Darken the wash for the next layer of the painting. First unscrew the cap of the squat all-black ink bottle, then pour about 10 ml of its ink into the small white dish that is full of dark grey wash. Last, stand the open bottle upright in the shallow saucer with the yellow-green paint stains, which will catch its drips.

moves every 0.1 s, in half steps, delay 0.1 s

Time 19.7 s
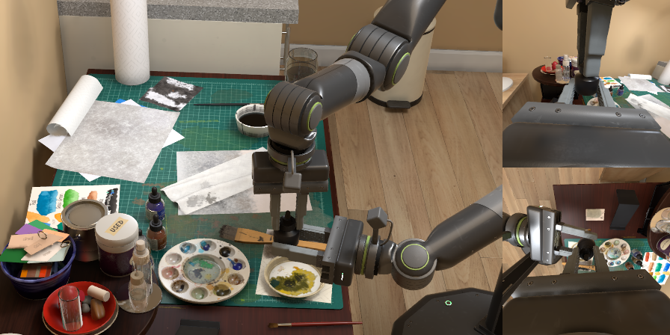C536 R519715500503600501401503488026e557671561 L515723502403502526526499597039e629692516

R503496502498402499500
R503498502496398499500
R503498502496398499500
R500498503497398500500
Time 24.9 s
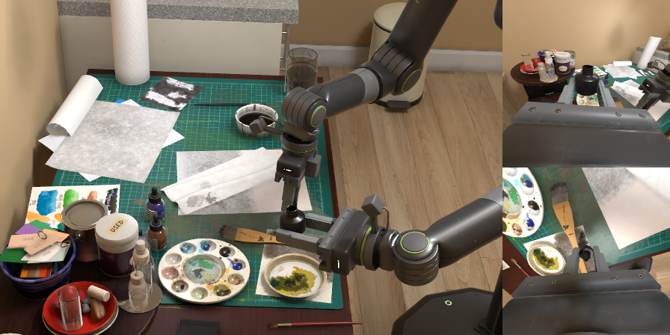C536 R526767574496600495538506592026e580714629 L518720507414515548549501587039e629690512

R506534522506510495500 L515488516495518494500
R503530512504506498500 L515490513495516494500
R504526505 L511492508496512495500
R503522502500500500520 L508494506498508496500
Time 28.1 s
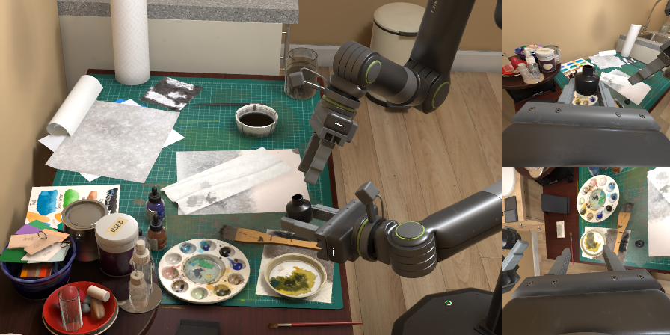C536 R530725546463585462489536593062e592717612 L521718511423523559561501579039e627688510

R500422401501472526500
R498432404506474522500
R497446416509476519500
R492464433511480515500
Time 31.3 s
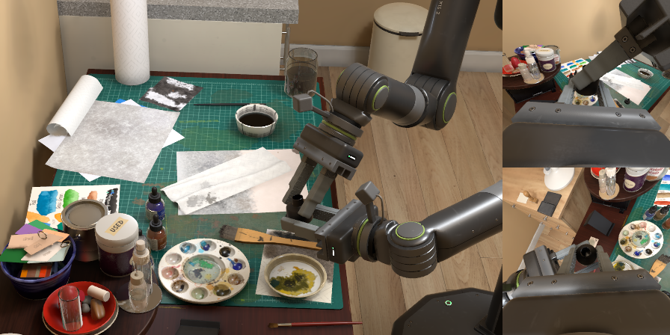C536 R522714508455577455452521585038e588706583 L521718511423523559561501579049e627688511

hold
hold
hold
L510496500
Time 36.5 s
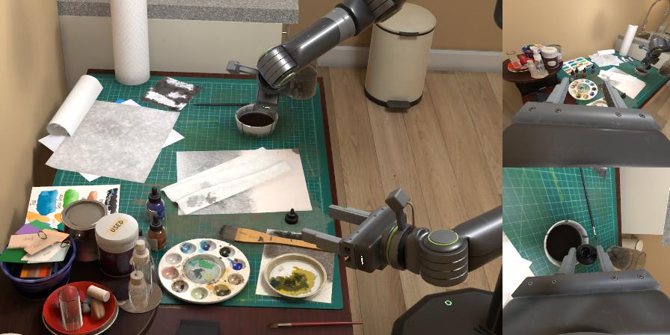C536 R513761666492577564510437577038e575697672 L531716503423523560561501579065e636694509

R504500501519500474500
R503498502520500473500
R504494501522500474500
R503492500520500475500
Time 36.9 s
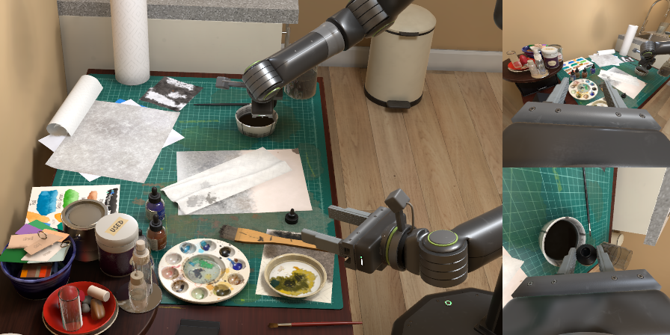C536 R513762666506567574496426567038e569701661 L531716503423523559561501579065e636694509

R503494500519500474500
R503494500519500474500
R503494500520500475500
R503494500519500477500
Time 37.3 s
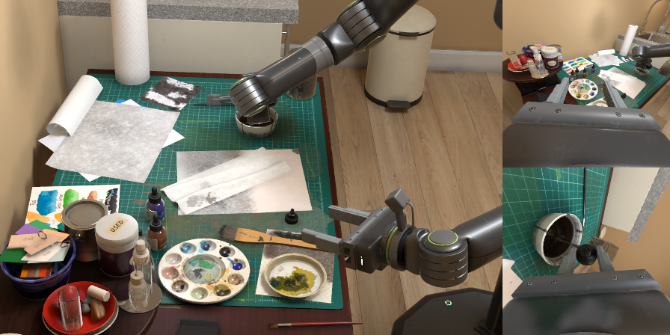C536 R513761666519552583480419555038e564703650 L531716503423523559561501579065e636694509

R503494500515500479500
R504494498513500482500
R503494500507500490500
R503496500
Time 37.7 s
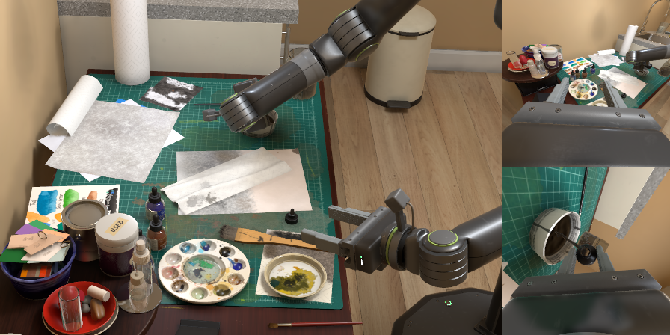C536 R513760666526537589467417544038e559703639 L531716503423523559561501579065e636694509

hold
hold
hold
hold
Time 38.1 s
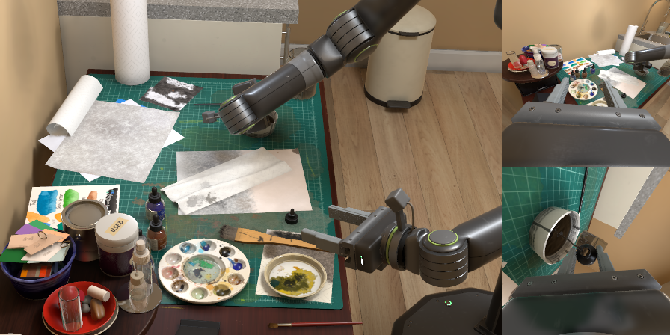C536 R513760666527536589466417544038e558703639 L531716503423523560561501579065e636695509

hold
hold
hold
hold
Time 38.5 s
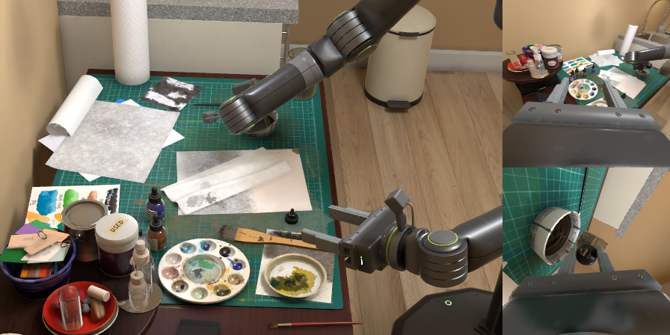C536 R513760666527536589466417544038e558703639 L531716503423523560561501579065e636694509

hold
hold
hold
hold
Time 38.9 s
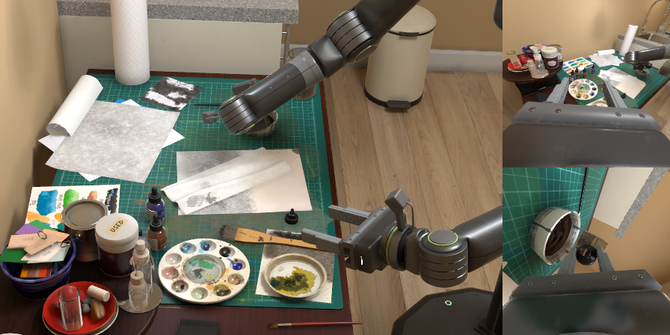C536 R513760666527536589466417544038e558703639 L531716503423523560561501579065e636694509

hold
hold
hold
hold
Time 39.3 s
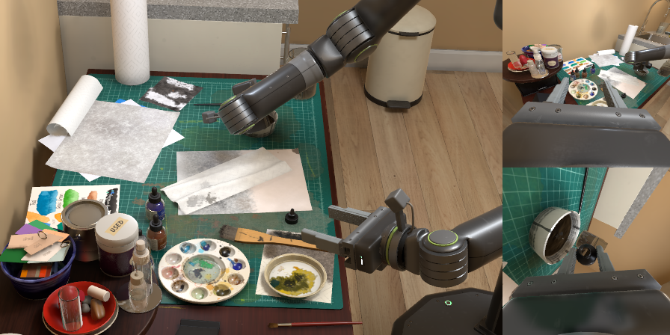C536 R513760666527536589466417544038e558703639 L531716503423523560561501579065e636694509

hold
hold
R502498501494500508500
R503500502486500519500
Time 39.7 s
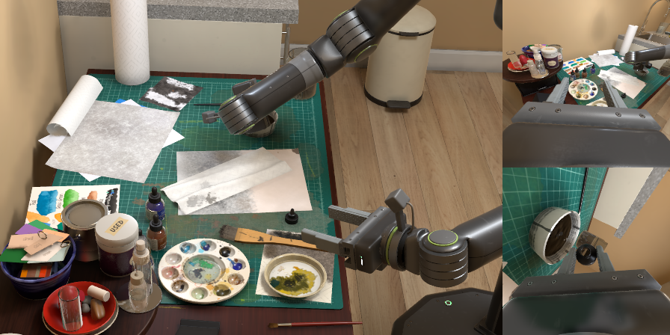C536 R513760666527536589466417544038e558703639 L531716503423523560561501579065e636694509

R505502504478500531500 L504496501
R504502501472500539500
R503504500469500542500
R500504500468500544500
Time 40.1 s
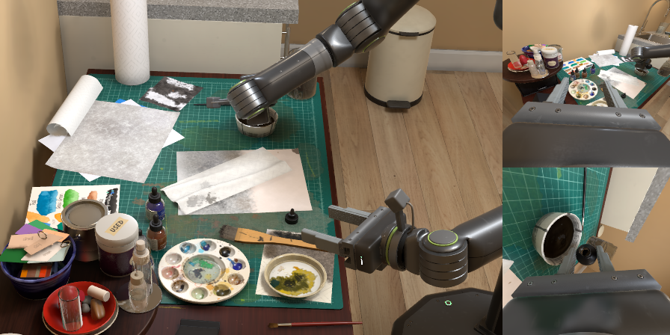C536 R513761666514558580487421559038e567702656 L531716503423523560561501579065e636694509

R500500500469500542500
R500498497469500539500
R500496497475500531500
R501496498484500523500
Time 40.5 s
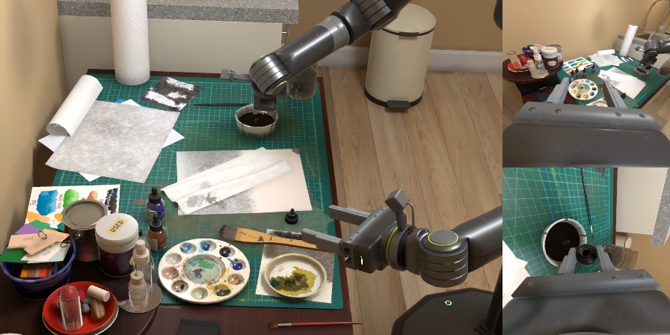C536 R513761666493576565509436576038e575697672 L531716503423523560561501579065e636694508

R501498498492500511500
R501498498498500503500
hold
hold
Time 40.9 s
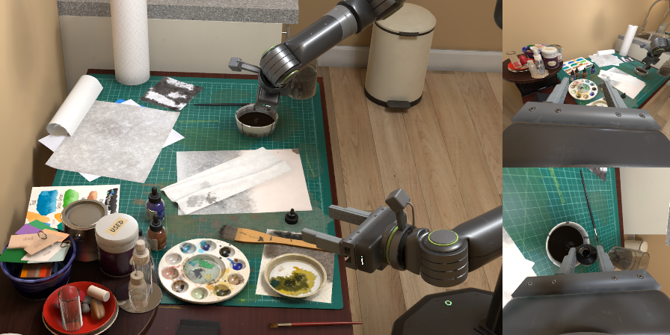C536 R513761665487579560514441580038e576696674 L531716503423523560561501579065e636694508

hold
L504498501
R503498502
R503498502
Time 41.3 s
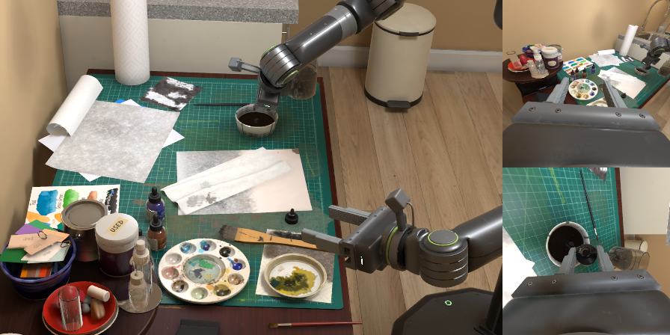C536 R513761665487579560514441580038e576696674 L531716503423523560561501579065e636694508

R503498502
hold
hold
hold
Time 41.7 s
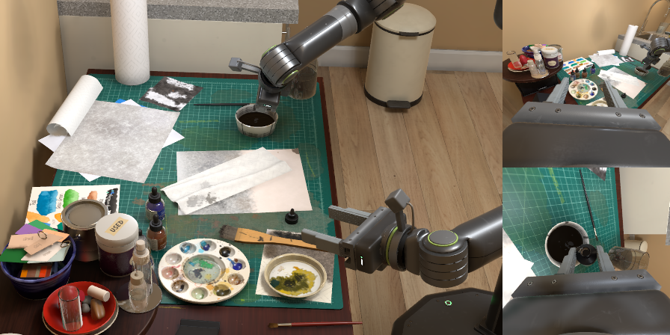C536 R513761666488579560514441580038e576696674 L531716503423523560561501579065e636694508

hold
hold
hold
hold
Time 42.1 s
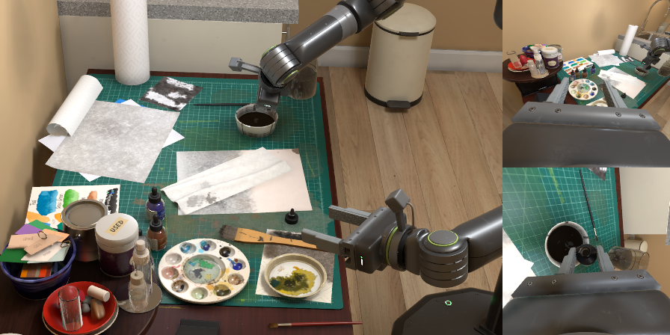C536 R513761666488579560514441580038e576696674 L531716503423523560561501579065e636694508

R503496500499500502500
R503492492495496504500
R505486484491488506500
R506476472483480510500
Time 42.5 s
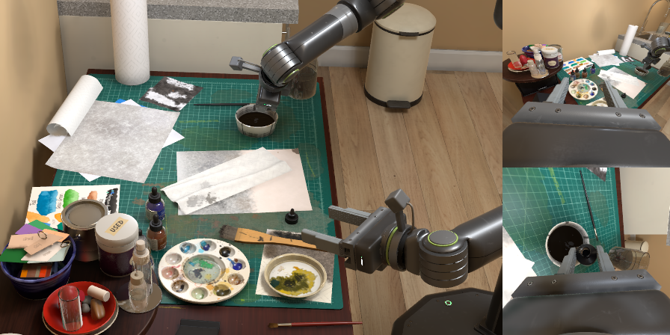C536 R513761665486580559514443581038e577695675 L531716503423523560561501579065e636694508

R508468461478476514500
R511468444475474514500
R513474425476474512500
R511484404479478512500
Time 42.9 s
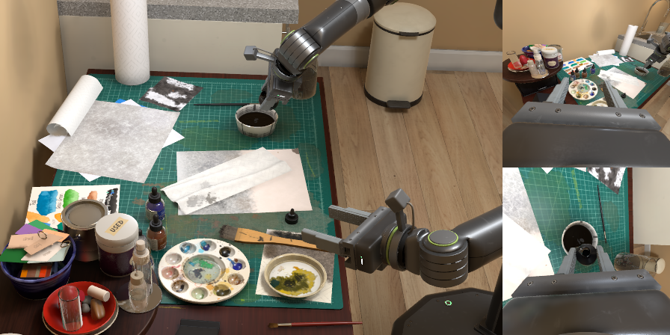C536 R514755656470585542503457590038e581691683 L531716503423523560561501579065e636694508

R512494382483480510500
R513498373483480510500
R514498372483482510500
R514498372483482510500
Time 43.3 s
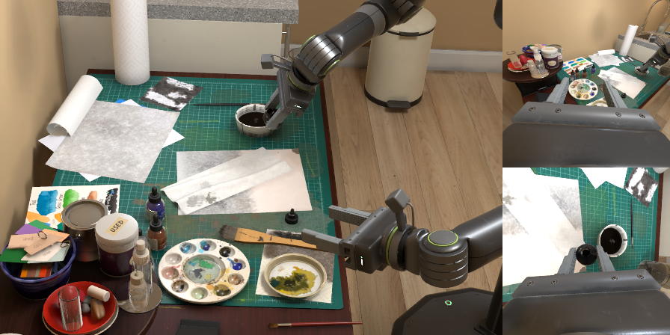C536 R517753628456587521489471595038e590704669 L531716503423523560561501579065e636694508

R514498372483482510500
R516498373483482510500
R516498373483482510500
R514498372483482510500
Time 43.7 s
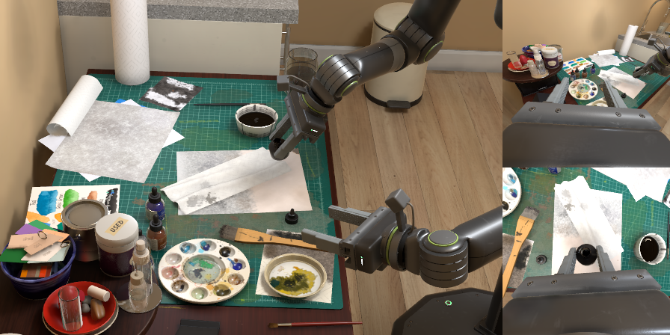C536 R520753599448585504478482596038e599715647 L531716503423523560561501579065e636694509

R515496370483482510500
R517496371483482510500
R517496374483482510500
R516500376483482510500
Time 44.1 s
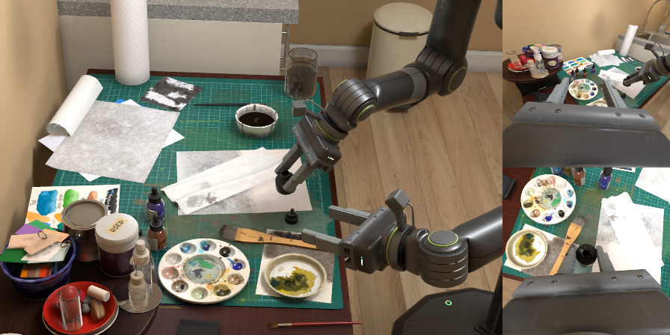C536 R522753574443581488467491594038e606718631 L531716503423523560561501579065e636694509

R516504380486484509500
R513516398488486506500
R512528419492490504500
R509538437495494504500
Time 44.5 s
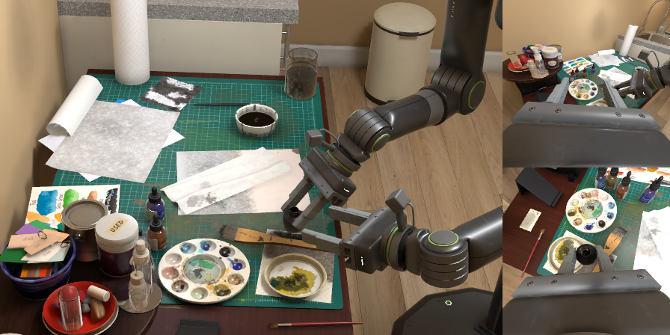C536 R525755548441576473457498590038e610718614 L531716503423523560561501579065e636694509

R508542449496498502500
R507538463
R506530475
R503516490
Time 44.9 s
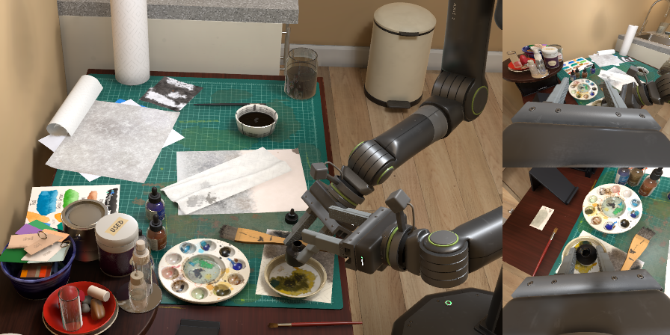C536 R526765535440574469454500589038e609716605 L531716503423523560561501579065e636694509

R501504498
hold
hold
hold
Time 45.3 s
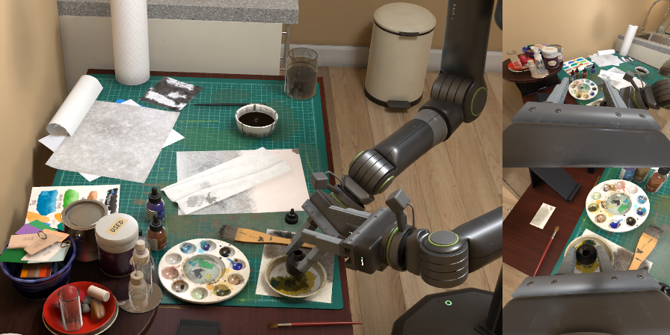C536 R526766534440574469454500589038e608716605 L531716503423523560561501579065e636694509

hold
hold
R499498502
hold
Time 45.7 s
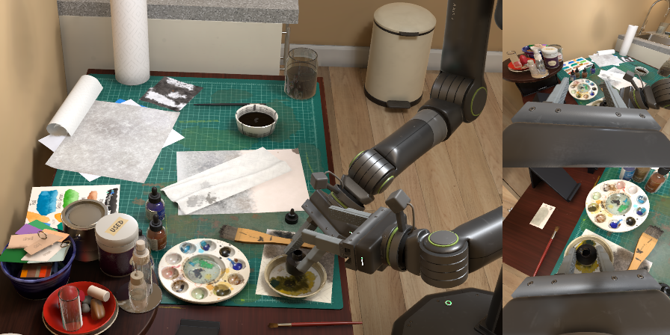C536 R526766534440574469454500589038e608716605 L531716503423523560561501579065e636694509

hold
hold
R502510501
R503522502498498499500
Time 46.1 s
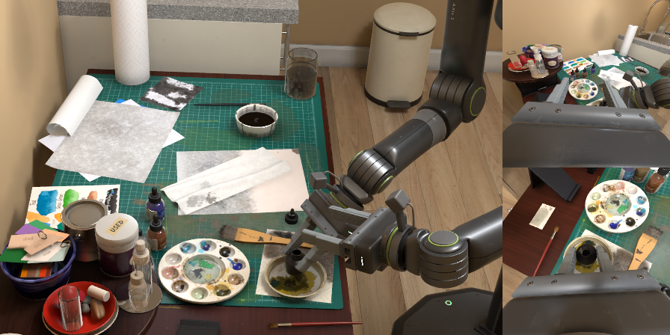C536 R526766534440574469454500589038e608716605 L531716503423523560561501579065e636694509

R500522503
R500520503500500500500
R502514501
R503510502500500500527
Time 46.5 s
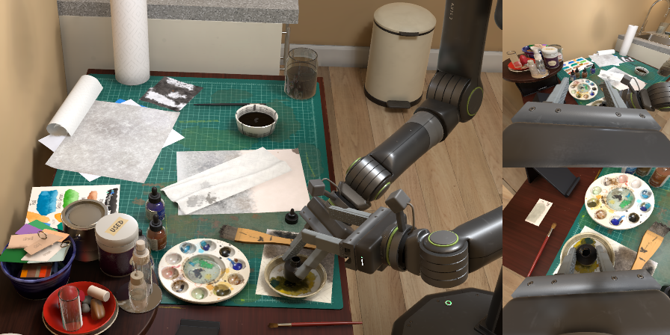C536 R526772534441574469454500589038e606717605 L531716503423523560561501579065e636694509

R502504501
hold
R502500501
hold
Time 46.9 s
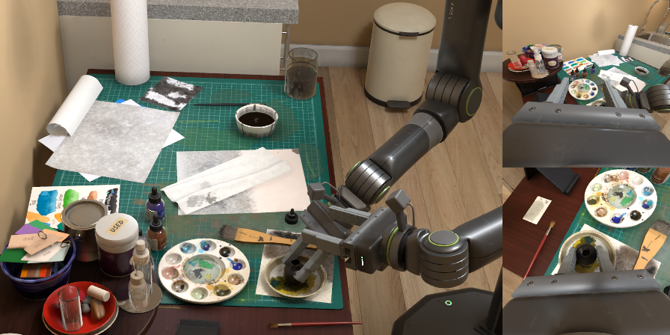C536 R526773534441574468454501589041e606717605 L531716503423523560561501579065e636694509

hold
R502494501
R506480502
R511466505
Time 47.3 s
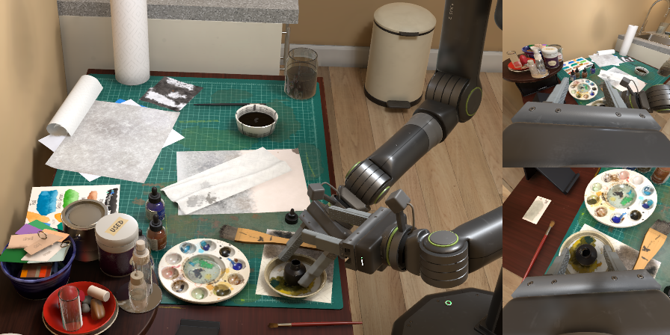C536 R526773534441574469454501589065e606717605 L531716503423523560561501579065e636694509

R510452510500502500500
R508444516500504500500
R500442534500512500500
R491444550500522500500
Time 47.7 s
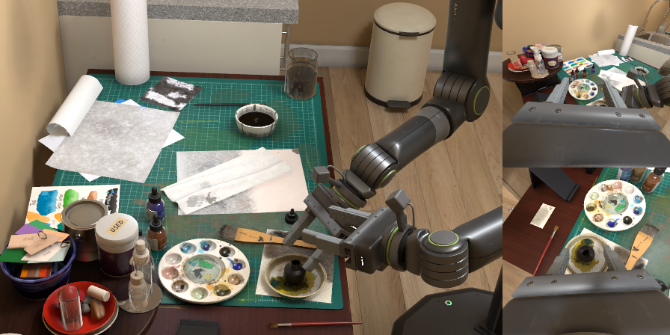C536 R527763536440574469455501589065e611717606 L531716503423523560561501579065e636694509

R487446555500524500500
R486450554502524501500
R489460542502520501500
R494474528500512500500
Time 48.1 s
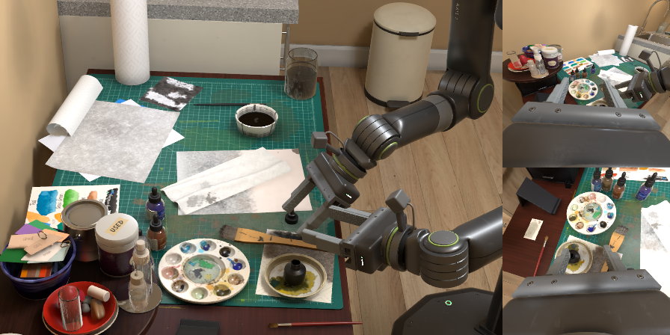C536 R525751548436574480471501596065e613717609 L531716503423523560561501579065e636694509

R498488513500506500500
R499496504
hold
hold
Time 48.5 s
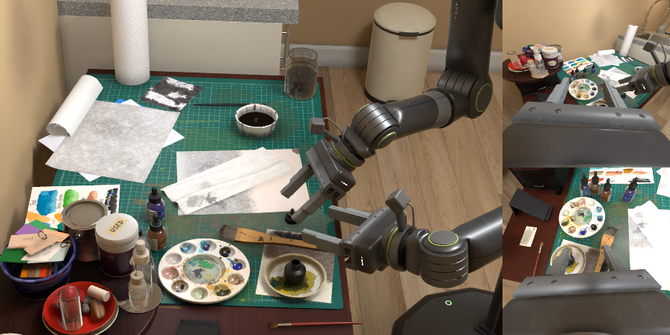C536 R524748551435574484476500597065e612717610 L531716503423523560561501579065e636694509

hold
hold
R503498500
hold
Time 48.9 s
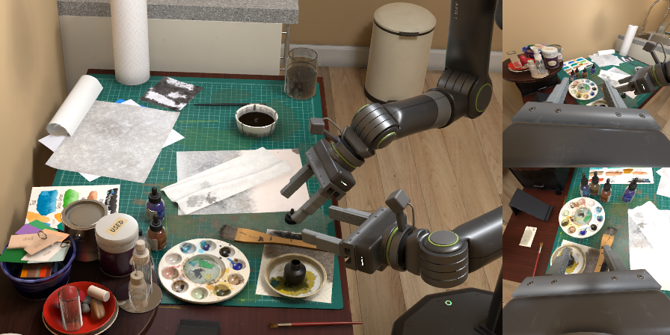C536 R524748551435574484476500597065e612717610 L531716503423523560561501579065e636694509

R503498500
hold
hold
hold
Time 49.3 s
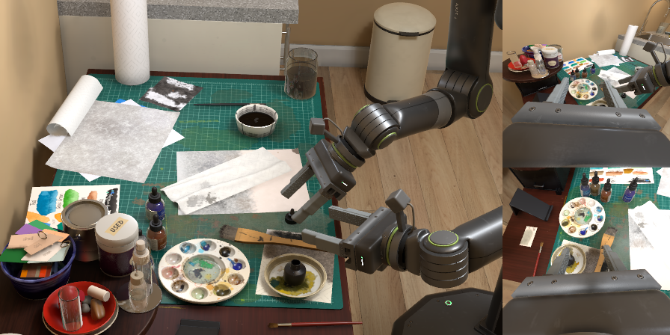C536 R524748551435574484476500597065e613717610 L531716503423523560561501579065e636694509

hold
hold
hold
hold
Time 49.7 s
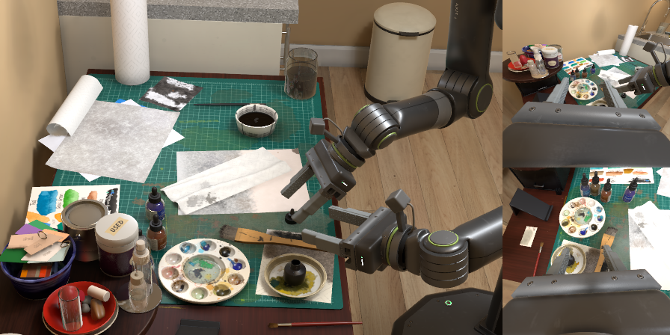C536 R524748551435574484476500597065e613717610 L531716503423523560561501579065e636694509

hold
hold
hold
hold
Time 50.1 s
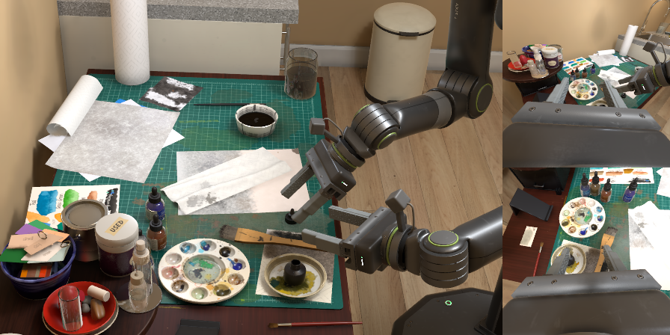C536 R524748551435574484476500597065e613717610 L531716503423523560561501579065e636694509

hold
hold
hold
hold
